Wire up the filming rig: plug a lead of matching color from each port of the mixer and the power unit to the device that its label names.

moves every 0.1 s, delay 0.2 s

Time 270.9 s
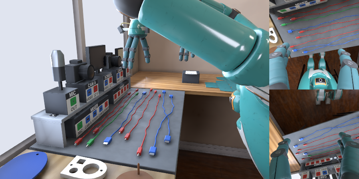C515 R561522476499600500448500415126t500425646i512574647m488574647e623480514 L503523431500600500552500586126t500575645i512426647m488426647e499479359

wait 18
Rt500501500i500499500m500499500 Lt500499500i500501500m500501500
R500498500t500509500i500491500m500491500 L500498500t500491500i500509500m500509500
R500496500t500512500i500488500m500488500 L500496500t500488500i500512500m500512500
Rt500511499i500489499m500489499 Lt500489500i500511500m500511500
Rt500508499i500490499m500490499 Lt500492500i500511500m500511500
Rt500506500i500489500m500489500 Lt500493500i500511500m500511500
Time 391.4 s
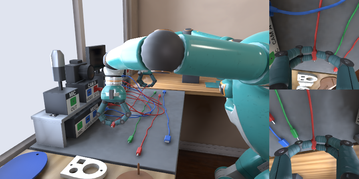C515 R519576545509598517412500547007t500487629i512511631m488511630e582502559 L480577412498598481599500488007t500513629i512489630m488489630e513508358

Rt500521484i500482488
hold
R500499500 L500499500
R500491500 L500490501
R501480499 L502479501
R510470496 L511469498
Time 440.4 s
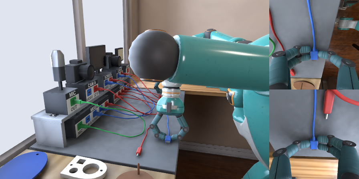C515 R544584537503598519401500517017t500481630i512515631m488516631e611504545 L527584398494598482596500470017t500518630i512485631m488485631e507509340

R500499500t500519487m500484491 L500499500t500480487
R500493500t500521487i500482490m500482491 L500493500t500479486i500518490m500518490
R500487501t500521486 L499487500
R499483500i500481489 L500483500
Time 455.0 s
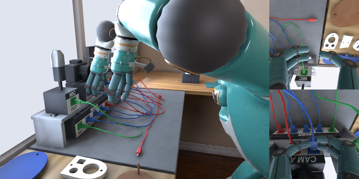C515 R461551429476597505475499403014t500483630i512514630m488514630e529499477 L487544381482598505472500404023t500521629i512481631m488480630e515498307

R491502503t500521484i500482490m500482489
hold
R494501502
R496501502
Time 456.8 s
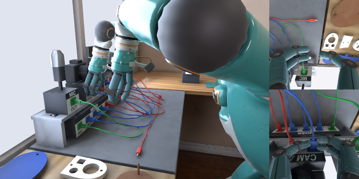C515 R459551429476597505475499403014t500483629i512514630m488514630e529500476 L487544381482598505472500404023t500521629i512481631m488480630e515498307

R499501501
hold
hold
R500500500t500517489i500486492m500486492 L501503500500496500500
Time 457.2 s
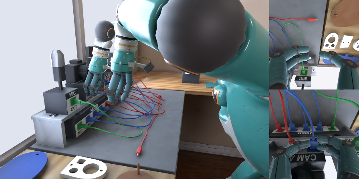C515 R460551429476597505475499403014t500483629i512514630m488514630e529499476 L486544381482598505472500404023t500521629i512481631m488480630e515498307

Rt500506497i500495498m500495498 L503505500500491500500
R500500500t500499500i500501500m500501500 L505508500500487500500
Rt500498500i500502500m500502500 L506510500500483500500
Rt500497500i500504500m500503500 L506512500501482500500
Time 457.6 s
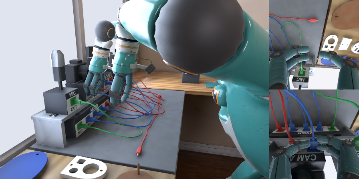C515 R460551429476597505475499403015t500483629i512514630m488514631e529499476 L487546381481598503480500402023t500521629i512481631m488480630e515498307

Rt500497500m500503500 L506512501501482500500
Rt500497500 L507511501500481500500
R500499501t500497500 L507511501500481500500
R503493500t500497500 L507511500500481500500
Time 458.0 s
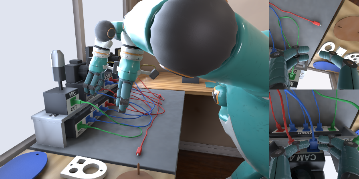C515 R460551429476597505475499403021t500480629i512518630m488518631e529498476 L490551381481598499507500400023t500521629i512481631m488480630e514499308

R507487499 L507511500500482499500
R515482496t500499500 L507511500500482499500
R523481494t500501500i500501500 L506511500500481500500
R533482495500502500500t500502500 L506511501500481500500
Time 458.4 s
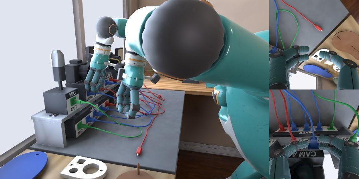C515 R462547429476597505475499403024t500477629i512518630m488518631e530497477 L493555381482598493534500406023t500521629i512481631m488480630e512500311

R540485502500504500500e510482524 L507511501500482500500
R539491519499510500500e513484534 L507512500500482500500
R534497536499515499500e515488541 L507512500500481500500e497501505
R530501546499518498500e517493543 L506511500500481500500
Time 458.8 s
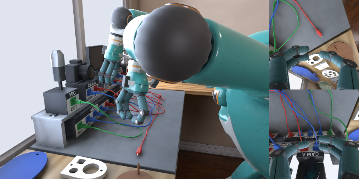C515 R477540428475597506471499404023t500479629i512519630m488518631e533490484 L496560381484598489559500419023t500521629i512481631m488480630e510502313

R529501548500519498500e520494542 L506510501500482500500
R529502548500519498500e523496542 L507512500500482499500
R529500547500518499500e525497540 L507512500500481500500
R529500547500518499500e527498538 L506511500500481500500
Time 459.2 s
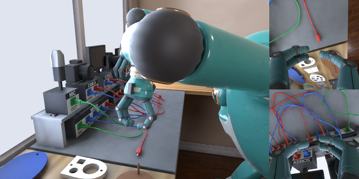C515 R492540450479597512443498418023t500479629i512519630m488518631e544486506 L499566381489598484581500441023t500521629i512481631m488480630e507504316

R529501547500519499500e529499536 L506510500501482500500
R529501547500519499500e532499535 L505510500501483500500
R529501547500518498500e534500533 L505509500500485500500
R529501548499518498500 L504507500500490500500
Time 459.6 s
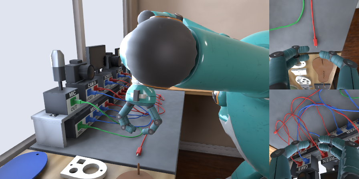C515 R505541471483597516423497436023t500479629i512519630m488518631e557485523 L502570380493598482594500465023t500521629i512481631m488480630e506505317

R528501548499519499500 L502504500500494500500
R528501547500519499500 L501501500500497500500
R529501547500519499500
R529501547500518499500 L500500500
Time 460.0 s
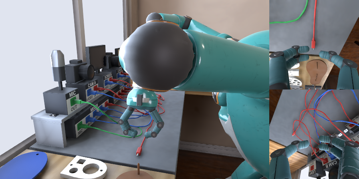C515 R516541489489598518410497457023t500479629i512519630m488518631e569486533 L503572380495598482597500476023t500521629i512481631m488480630e506506317

R528502546500518499500
R525510541500519499500
R521521534500519499500
R513535522500519499500e516509506
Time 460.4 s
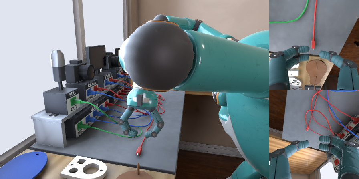C515 R529542508495598519401498483023t500479629i512519630m488518631e588491542 L503572380495598482597500476023t500521629i512481631m488480630e506506317

R506546511500518499500e503507503
R502549504500516499500
R501544501500513499500
R501533500500509500500
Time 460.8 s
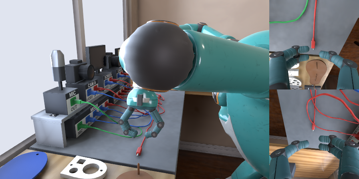C515 R534559517502598519401500511023t500479629i512519630m488518631e596495546 L503572380495598482597500476023t500521629i512481631m488480630e506506317

R500521499500506501500
R500510499
R500503500
hold
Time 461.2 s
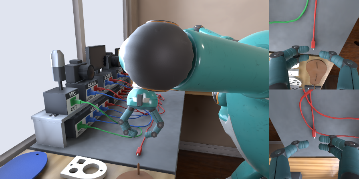C515 R534571517504598519403500524023t500479629i512519630m488518631e593498546 L503572380495598482597500476023t500521629i512481631m488480630e506506318

hold
R502502509t500501500i500499500 L499510500t500499500i500501499m500501500
R504506518 L499519500
R505509523 L499521500i500501500
R505511523t500501501 L499519501
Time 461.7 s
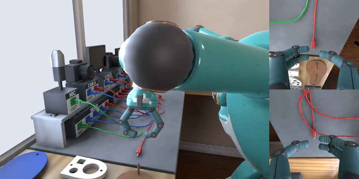C515 R535572518504598519403500523022t500479629i512519630m488518631e594499546 L503574380495598482597500476023t500521629i512481631m488480630e506507318

R504515515 L500515501
R501519506 L500512500500501500500
R500519500 L500509500
R500516499 L500507500
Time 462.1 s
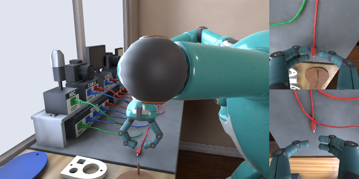C515 R537577527504598519403500524021t500480630i512518630m488518631e599500548 L502582381495598481597500476021t500520629i512482631m488481630e504511319

R499509495 L500504500
R498503490
R497500487
R497499486 Li500499501
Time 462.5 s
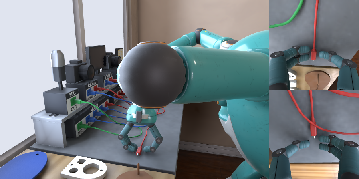C515 R537583526504598519403500524021t500481630i512518630m488518631e597502548 L502585381495598482597500475021t500520629i512482630m488481630e504513319

R497499486e489497497
R497500486
R497502489
R498503492 Li500498501
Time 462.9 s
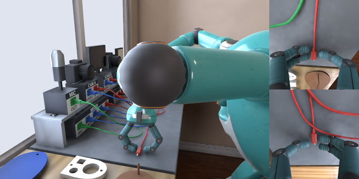C515 R535583520504598519403500523021t500481630i512518630m488518631e592502547 L502585381495598482597500475021t500520629i512482630m488481630e504513319

R499502495
hold
Ri500501501 Li500498502
hold
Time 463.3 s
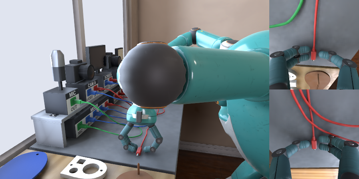C515 R534584517504598519403499523020t500481630i512518630m488518631e589502546 L502585381495598482597500475021t500520629i512482630m488481630e504513319

hold
Rt500505500i500496501m500494500 Lt500495500i500504501m500505500
hold
Rt500505500i500495501 Li500505500m500505500
Rt500503499i500495500m500494499 L500501499t500497500i500505500m500505500
Rt500498499i500495500m500497499 Lt500497500i500504500m500505500
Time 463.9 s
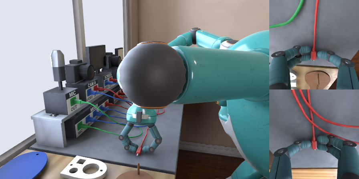C515 R534584517504598519403499523013t500485630i512515630m488514631e589502546 L502585381495598482597501475014t500516629i512485630m488485630e504513319

Ri500498500m500500499 Lt500502500i500504501m500500501
Rt500508495i500494497m500493496 Lt500497497i500502499m500503498
Rt500517490i500489493m500487492 Lt500488492i500508495m500510494
Rt500522485i500484489m500482489 Lt500481486i500513491m500516490
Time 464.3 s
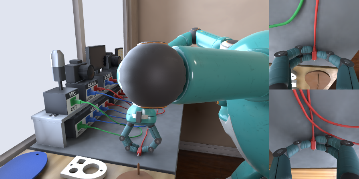C515 R534584517504598519403499523011t500484629i512511630m488512630e589502546 L502585381495598482597500475011t500516630i512489630m488488631e504513319

R500499501 L500499500t500480486i500515491m500516490
R500493501t500521485i500483489m500482489 L500493500t500479485i500517490m500517489
R499487500 L500487500
R499483500t500521484i500482489 L500483500m500518489
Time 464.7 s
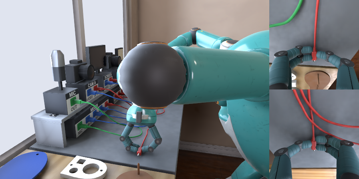C515 R534583517504598519403500523007t500487629i512511630m488511630e590502546 L502584381495598481597500475008t500513629i512488630m488489630e504512318

R500483500 L500483500i500518489
R500489500 L500488500
R500496500 Le501494502
hold
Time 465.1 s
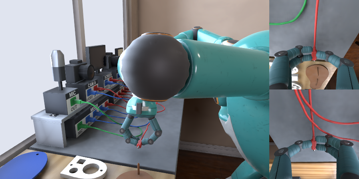C515 R534577517504598519403499523007t500487629i512511630m488511630e591500546 L502578381495598482597500475007t500513629i512488630m488489630e505510318

hold
hold
R500489499 L500489500
R502477498 L501475501
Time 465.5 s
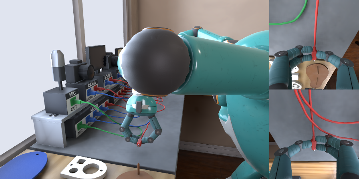C515 R534576517504598519403500523007t500487629i512511630m488511630e591500546 L502577381495598481597500475007t500513629i512488630m488489630e505508318

R510465496 L506463500
R520459493 L512458499
R529461487500497499500 L517461499500502500500
R532468483500494499500 L519468500500506500500
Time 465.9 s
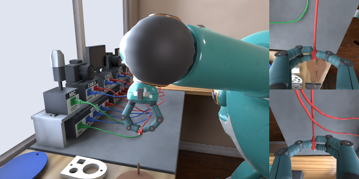C515 R537565515504598519403499523007t500487629i512511630m488511630e594498546 L504566381495598482597501475007t500513629i512488630m488489630e506504318

R518479482499489500500 L512479504500512499500
R501488482499485500500 L502489508500516499500
R490494482499482499500e484492496 L496495510499518500500
R488495482500482499500e482491495 L495497510499519500500
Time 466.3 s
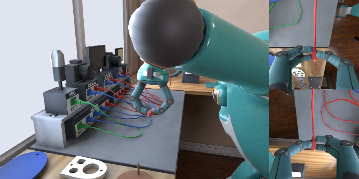C515 R547553508501598519401499511007t500487629i512511630m488511630e602495546 L510554381493598483593500463007t500513629i512488630m488489630e508498317

R488495483500482500500 L495497511500519500500e496499507
R488495483499482500500 L495497511500519500500e497497507
R487495484499482500500 L495496511500519500500
R487496484499482500500 L495497510500519500500
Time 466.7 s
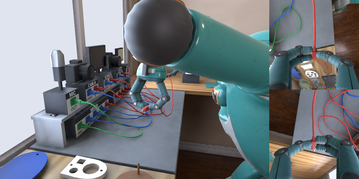C515 R541551500496598518402500481007t500487629i512511630m488511630e593491544 L508552387488598485577500436007t500513629i512488630m488489630e506497322

R487496484499482500500 L495496510501518500500
R488495483499482501500 L495496510501518500500
R488495483499482501500 L495497510500519501500
R488495484499482500500 L495497510500519501500
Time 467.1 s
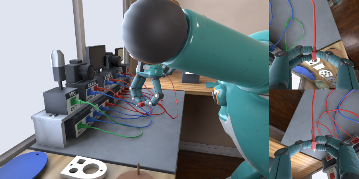C515 R536549494492598516409500458007t500487629i512511630m488511630e588490542 L506550391485598489559500419007t500513629i512488630m488489630e505498323

R487495484500482500500 L495496510500518500500
R487495484500482501500 L495496510500518500500
R488495483499482501500 L495497510500519500500
R488495484499482500500 L495497510500519500500
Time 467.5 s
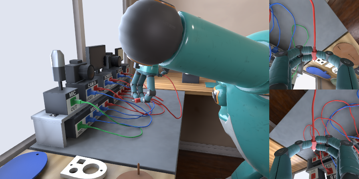C515 R530547486488598513424499435007t500487629i512511630m488511630e582489540 L503549395482598493534500406007t500513629i512488630m488489630e504498325

R488495484499482500500 L495496510500519500500
R487495484499482500500e488496492 L495496510500519500500t500480486i500518488
R487496483500482500500 L495496510500518501500
R488495484500483500500 L495497510500518501500e499499503
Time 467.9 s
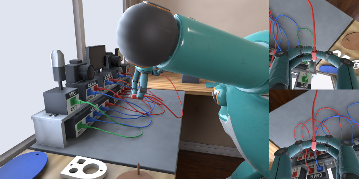C515 R525544479484598508444498417007t500487629i512511630m488511630e576488537 L501547400481598499506500400007t500513629i512488630m488489630e503499327

R489495485499484501500 L496497509500517500500e500497502
R491496488499486501500 L496497508500514500500e499500502
R493497491500490500500 L497498506500510500500
R495498494500493500500 L498499503500507500500
